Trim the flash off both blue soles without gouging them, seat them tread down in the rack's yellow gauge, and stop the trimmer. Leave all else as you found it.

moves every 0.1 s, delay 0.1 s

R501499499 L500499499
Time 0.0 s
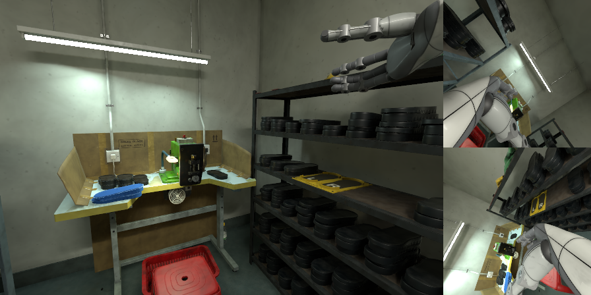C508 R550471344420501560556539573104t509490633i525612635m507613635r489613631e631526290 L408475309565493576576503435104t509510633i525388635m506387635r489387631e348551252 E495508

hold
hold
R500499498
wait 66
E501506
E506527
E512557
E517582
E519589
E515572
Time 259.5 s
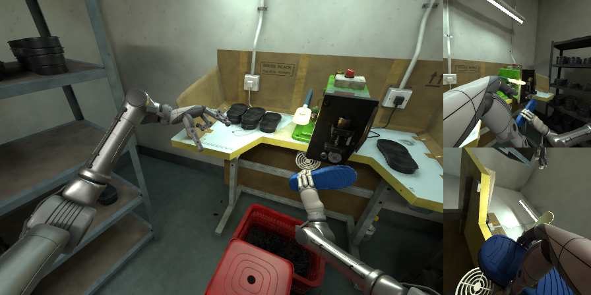C532 R592647414538503593451416523081t510497635i525594636m507594636r489595631e603625284 L493576390569565468433540438104t509510633i525389635m507387635r489457571e412593318 E500532

Rt498529502r499496500
Rt498529502
Rt498529502
Rt498529502
Rt498529502
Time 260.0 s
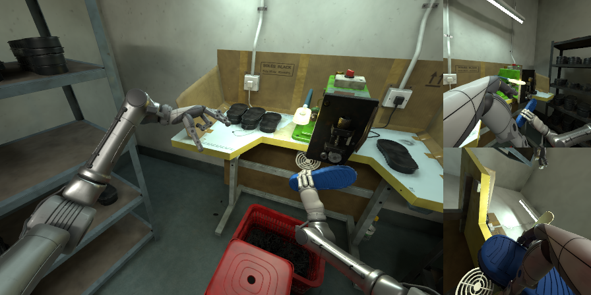C532 R592647414538503593451416523081t510497635i525594636m507594636r489595631e603625284 L493576390569565468433540438104t509510633i525389635m507387635r489457571e412593318 E500532

Rt498529502r500496500
Rt498529502
Rt498529502
Rt498529502
Rt498529502
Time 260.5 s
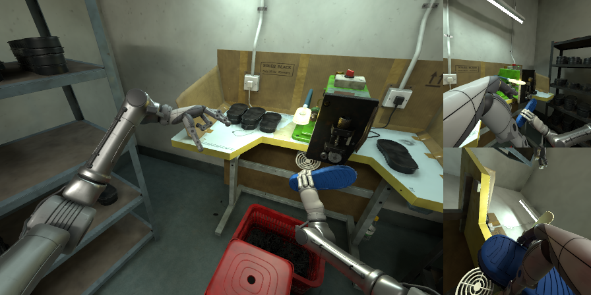C532 R592647414538503593451416523081t510497635i525594636m507594636r489595631e603625284 L493576390569565468433540438104t509510633i525389635m507387635r489457571e412593318 E500532

Rt498529502
Rt498529502
R499496499t498529502
R495490501500501500500t498529502
R492485502499501501500t498529502
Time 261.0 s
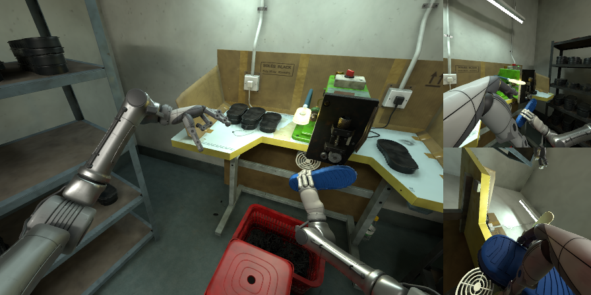C532 R592647414538503593451416523081t510497635i525594636m507594636r489595631e603625284 L493576390569565468433540438104t509510633i525389635m507387635r489457571e412593318 E500532

R491484503499501501500t498529502
R493485502500501501500t498529502
R497487500501501503500t498529502i498481499
R501487498503500505500t498529502
R503485496504500506500t498529502e502497502 L499498498
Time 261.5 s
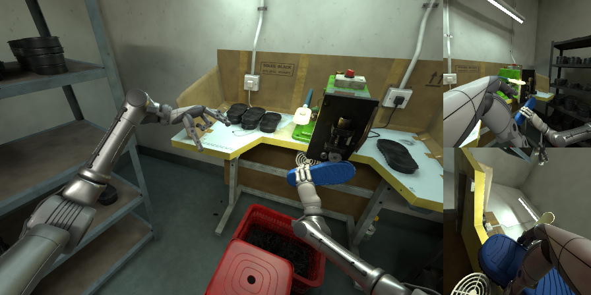C532 R588641415539505592455414524081t510497635i525594636m506594636r489594632e603625283 L493576390569565468433540438104t509510633i525389635m507387635r489457571e412593318 E500532

R504484496504500506500t498529502
R506485495503500505500t498529502m500492499
R507488494501500504500t497529502r500496500
R509489494501500502500t497529502
R510489493501500501500t497529502
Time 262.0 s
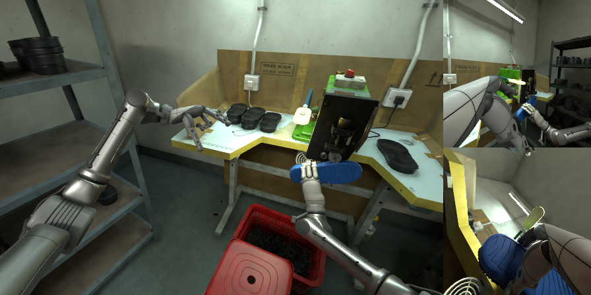C532 R591635413539504592466408519081t510496635i524594636m506593636r489594632e606625281 L493576390569565468433540438104t509510633i525389635m507387635r489457571e412593318 E500532

R512489492t497529502
R513489491499500498500t497529502
R514490491499500497500t497529502i500482499
R513492492499500496500t497529502
R509497494t497529502
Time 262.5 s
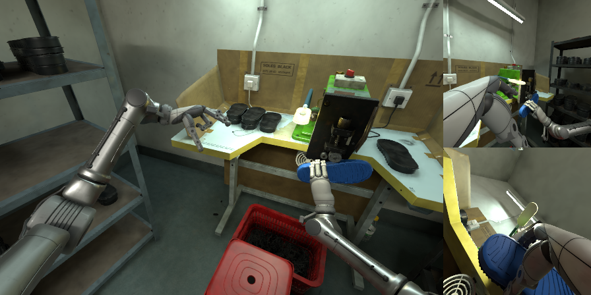C532 R598631409539504592467408518081t510496635i524594636m506593636r489593632e612624277 L493576390569565468433540438104t509510633i525389635m507387635r489457571e412593318 E500532

R506502496499500498500t497529502
R505506494t497529502
R508506491t496529502
R516500485501500502500t496529502e510497491
R523493481503500506500t496529502e513496488
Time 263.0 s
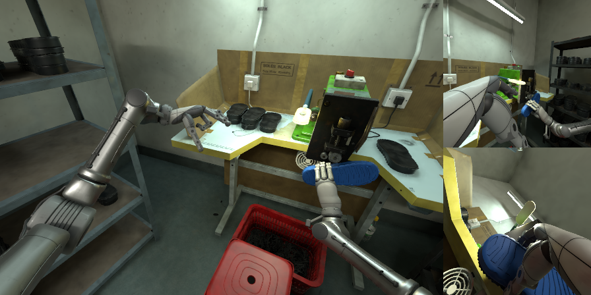C532 R602633407539504592464409519081t510496635i525594636m507594636r489594632e615623274 L493576390569565468433540438104t509510633i525389635m507387635r489457571e412593318 E500532

R525490481506500511500t496529502e509499489
R523493484508500515500t496529502e502503493
R516496490510501520500t496529502
R510500494512501523500t496529502
R505502497513501524500t496529502
